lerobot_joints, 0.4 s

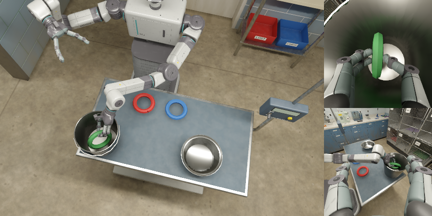R joints 78 59 -11 109 111 -85 83, 549 -286 487, 46 79 -41, 87 -49 4, 126, tips 0 -75 146, 12 74 147, -12 74 147. L joints 80 -13 -50 50 29 -69 89, 818 -130 151, 60 -30 -74, -68 -68 -27, 22, tips 0 19 144, 12 -20 146, -12 -20 146. Torso joints 219. Camera 1160 231 1445, -40 -4 -91, -22 97 5
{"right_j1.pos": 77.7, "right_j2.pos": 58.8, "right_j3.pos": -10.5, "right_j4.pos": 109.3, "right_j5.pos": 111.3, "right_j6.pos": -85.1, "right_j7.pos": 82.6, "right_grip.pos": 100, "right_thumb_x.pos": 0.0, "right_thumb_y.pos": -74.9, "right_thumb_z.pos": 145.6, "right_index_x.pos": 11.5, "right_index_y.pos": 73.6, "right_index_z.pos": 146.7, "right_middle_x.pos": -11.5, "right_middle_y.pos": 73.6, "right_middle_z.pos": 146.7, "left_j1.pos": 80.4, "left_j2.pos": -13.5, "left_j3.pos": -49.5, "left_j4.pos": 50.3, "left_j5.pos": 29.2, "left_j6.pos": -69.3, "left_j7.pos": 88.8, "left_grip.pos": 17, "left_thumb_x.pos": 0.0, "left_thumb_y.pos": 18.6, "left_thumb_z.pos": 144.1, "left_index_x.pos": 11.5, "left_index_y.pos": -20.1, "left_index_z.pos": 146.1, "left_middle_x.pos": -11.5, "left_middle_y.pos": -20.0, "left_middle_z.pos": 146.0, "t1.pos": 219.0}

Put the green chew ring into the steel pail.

{"right_j1.pos": 77.7, "right_j2.pos": 58.8, "right_j3.pos": -10.5, "right_j4.pos": 109.4, "right_j5.pos": 111.3, "right_j6.pos": -85.1, "right_j7.pos": 82.6, "right_grip.pos": 100, "right_thumb_x.pos": 0.0, "right_thumb_y.pos": -74.9, "right_thumb_z.pos": 145.6, "right_index_x.pos": 11.5, "right_index_y.pos": 73.6, "right_index_z.pos": 146.8, "right_middle_x.pos": -11.5, "right_middle_y.pos": 73.6, "right_middle_z.pos": 146.8, "left_j1.pos": 80.4, "left_j2.pos": -13.4, "left_j3.pos": -49.5, "left_j4.pos": 50.4, "left_j5.pos": 29.2, "left_j6.pos": -69.3, "left_j7.pos": 88.8, "left_grip.pos": 19, "left_thumb_x.pos": 0.0, "left_thumb_y.pos": 19.8, "left_thumb_z.pos": 144.1, "left_index_x.pos": 11.5, "left_index_y.pos": -21.1, "left_index_z.pos": 146.1, "left_middle_x.pos": -11.5, "left_middle_y.pos": -21.1, "left_middle_z.pos": 146.0, "t1.pos": 219.0}
